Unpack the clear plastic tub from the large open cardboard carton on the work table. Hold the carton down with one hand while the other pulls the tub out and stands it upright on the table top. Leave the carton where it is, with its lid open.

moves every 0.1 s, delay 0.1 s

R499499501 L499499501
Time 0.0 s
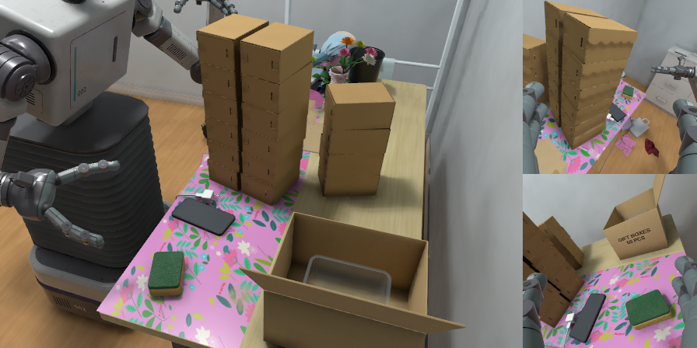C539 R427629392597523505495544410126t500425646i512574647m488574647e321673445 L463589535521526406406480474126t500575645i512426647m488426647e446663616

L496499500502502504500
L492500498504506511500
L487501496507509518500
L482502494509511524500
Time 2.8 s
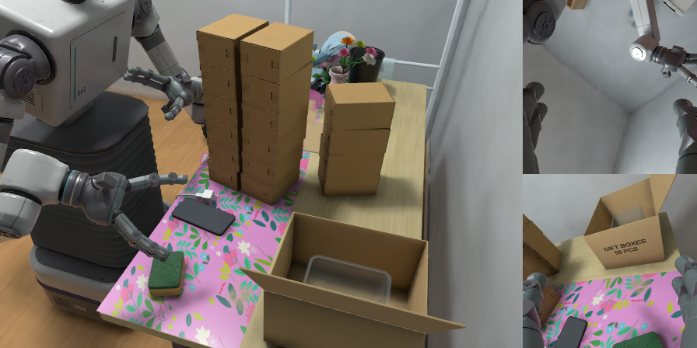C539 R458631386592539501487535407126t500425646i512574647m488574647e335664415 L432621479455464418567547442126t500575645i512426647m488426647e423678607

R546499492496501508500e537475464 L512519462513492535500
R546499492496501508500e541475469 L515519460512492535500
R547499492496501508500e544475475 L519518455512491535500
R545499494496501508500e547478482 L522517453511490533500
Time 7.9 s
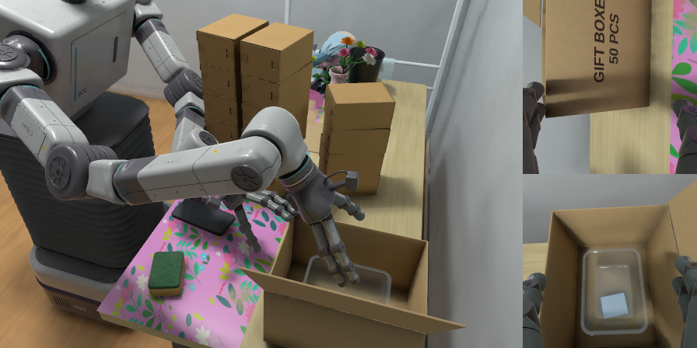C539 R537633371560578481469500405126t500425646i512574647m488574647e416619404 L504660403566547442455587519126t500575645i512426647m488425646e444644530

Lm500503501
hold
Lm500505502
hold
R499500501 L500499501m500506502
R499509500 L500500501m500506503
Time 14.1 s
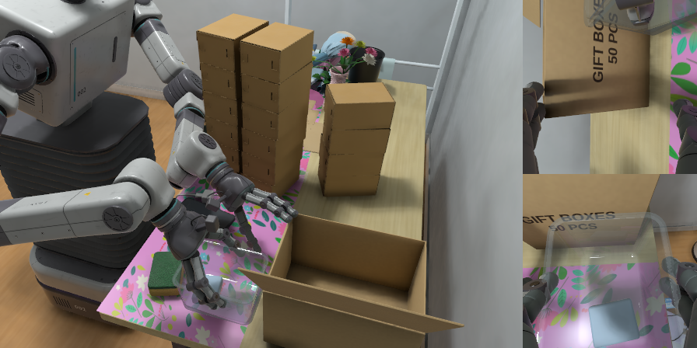C539 R483661375560578481469501405105t500437646i512560647m488559647e354628384 L504661403567546441456588519126t500575645i512426647m488426646e444644530

R499508501
R499504501
L500502502
R500499501
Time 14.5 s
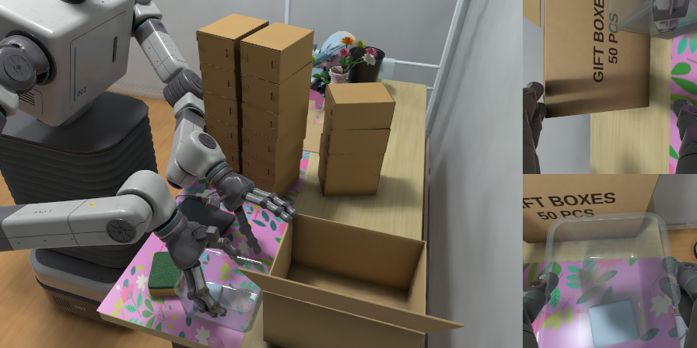C539 R483666375560578481469500405105t500437646i512560647m488559647e354629384 L504661403567546441456588518126t500575645i512426647m488426647e444644530

Lm500517505
hold
Rt500505501i500494501m500495501
Rt500501500i500499500m500499500
Rt500499500i500501500m500501500
Rt500499500i500502500m500501500 Lm500517504
Rt500498500i500502500m500502500
Rt500498500i500502500m500502500
Rt500496500i500504500m500506500
Rm500505500 Lm500516505
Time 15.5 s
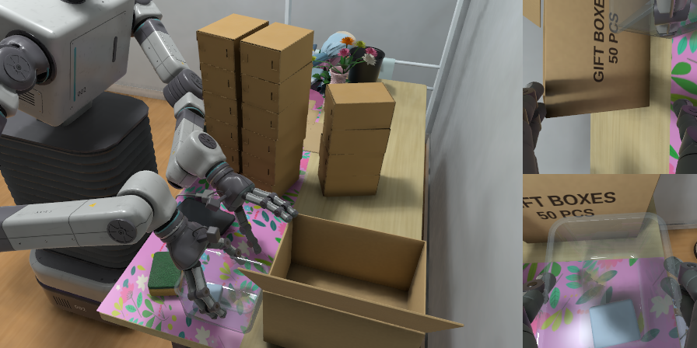C539 R483667375560578481469500405110t500435645i512562647m488561646e354629384 L504661403567546441456588518126t500575645i512426647m488427647e444644530

Rt500499500
Ri500501500
R498496501t500499500i500503500m500502500 L498500502
R496489502t500495501i500508500m500507500 L496493503500501501500
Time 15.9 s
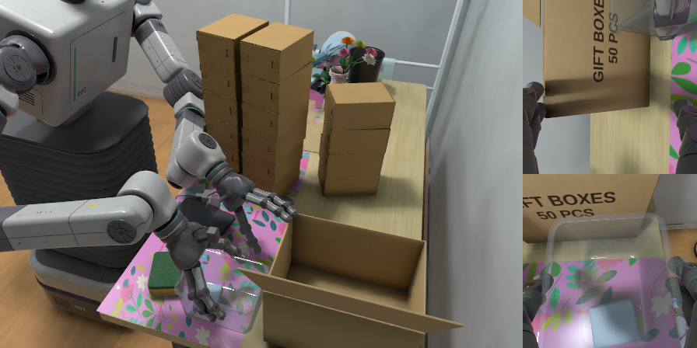C539 R483667375560578481469500405117t500432645i512566646m488567646e354629384 L504661403567546441456588519126t500575645i512426647m488426646e444644530

R494481502t500494500m500507500 L491487505499502500500
R492470501499500498500t500495500 L483483508497504499500m500513504
R491462499498499496500 L475480512495506499500m500507502
R493457495498499495500 L468480516494507498500m500496499
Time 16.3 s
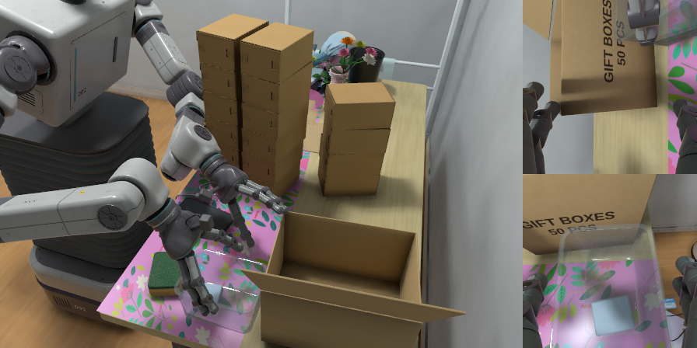C539 R480657375562576480469500405126t500425645i512574646m488574646e351625383 L499656405564544437457589518125t500575646i512426647m488440651e445647533

R496457491498499494500 L463481517493509497500m500488496
R497463491498499495500 L462483518492509497500m500487496
R498473493499500496500 L464483517493509497500m500490497
R499486497 L470486514494508498500
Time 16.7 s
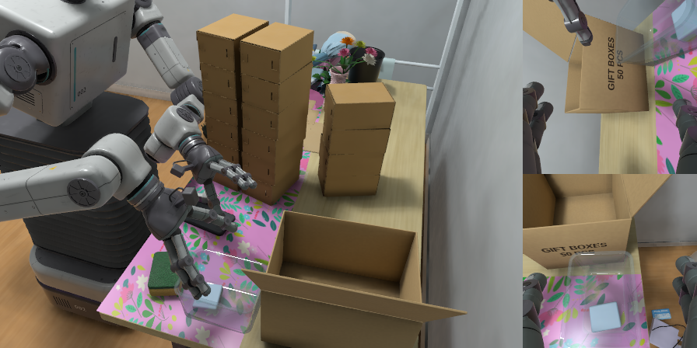C539 R479640371567571479471500404126t500425645i512574646m488574646e347616381 L483648412557534425463592514126t500575646i512426647m488430648e445657545

L477489510495506498500
L488494506
hold
R499498501
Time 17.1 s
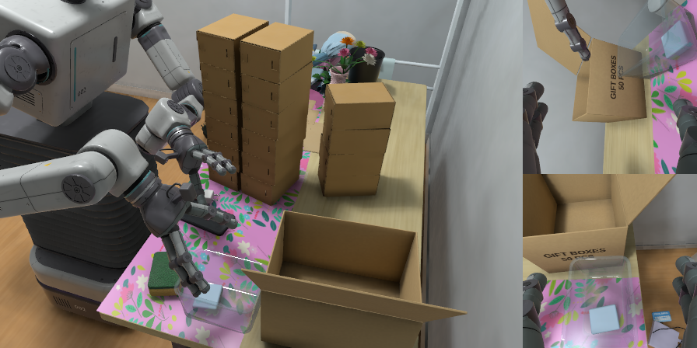C539 R479639370568570479470500405126t500425645i512574646m488574646e347615381 L475644416552529420466593511126t500575645i512426647m488426647e444662551

hold
hold
hold
hold
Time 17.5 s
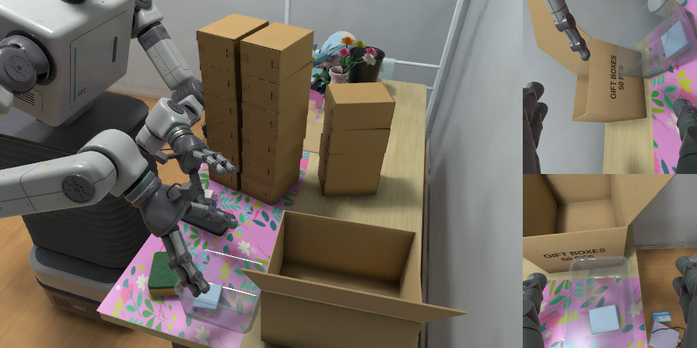C539 R479638370568570479470500405126t500425645i512574646m488574646e347615381 L475644416552529420466593511126t500575645i512426647m488426647e444662551

hold
hold
hold
hold
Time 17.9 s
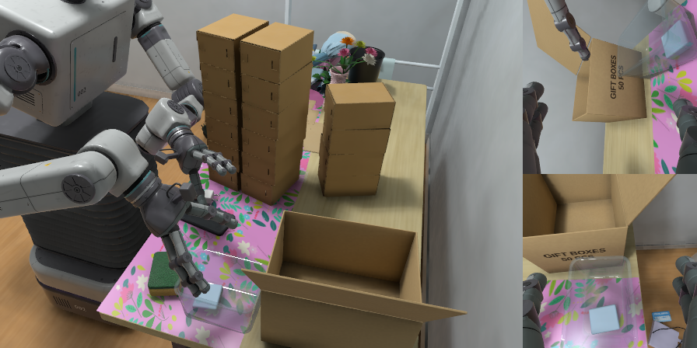C539 R479638370568570479470500405126t500425645i512574646m488574646e347615381 L475644416552529420466593511126t500575645i512426647m488426647e444662551

done
